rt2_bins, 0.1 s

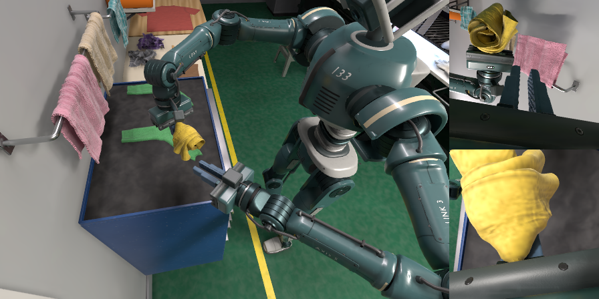R 539 19 1110, -9 14 -99, 86 51 0, 3. L 488 179 1167, 69 -72 -11, 73 69 3, 13. Base. Camera 506 489 1639, -14 -60 -79, -98 18 4

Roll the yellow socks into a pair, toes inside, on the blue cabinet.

0 128 128 128 128 128 128 246 128 131 128 101 157 133 226 128 128 128
